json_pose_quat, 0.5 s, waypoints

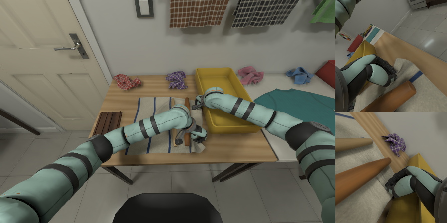R 601 -171 11, 0 0 -100, 100 9 0, 0, tips 13 39 102, 18 44 104, 3 46 104. L 400 -137 11, 0 -1 -100, 0 100 -1, 0, tips 14 -37 102, 18 -48 104, 4 -47 103. Base. Head 0 43. Camera 150 -1 543, 62 0 -78, 0 -100 0
{"right": {"position": [0.601, -0.171, 0.011], "rotation": [0.001, 0.676, 0.737, 0.002], "gripper": 0.000, "thumb": [0.013, 0.039, 0.102], "index": [0.018, 0.044, 0.104], "middle": [0.003, 0.046, 0.104]}, "left": {"position": [0.400, -0.137, 0.011], "rotation": [0.000, -0.002, 1.000, -0.004], "gripper": 0.000, "thumb": [0.014, -0.037, 0.102], "index": [0.018, -0.048, 0.104], "middle": [0.004, -0.047, 0.103]}, "base": [0.000, 0.000, 0.000], "head": [-0.001, 0.750]}

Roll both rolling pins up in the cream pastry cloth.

{"right": {"position": [0.601, -0.169, 0.021], "rotation": [0.000, 0.676, 0.737, 0.000], "thumb": [0.015, 0.050, 0.096], "index": [0.017, 0.035, 0.100], "middle": [0.004, 0.041, 0.102]}, "left": {"position": [0.400, -0.135, 0.022], "rotation": [0.000, -0.002, 1.000, -0.001], "thumb": [0.015, -0.049, 0.097], "index": [0.017, -0.037, 0.100], "middle": [0.004, -0.045, 0.103]}}
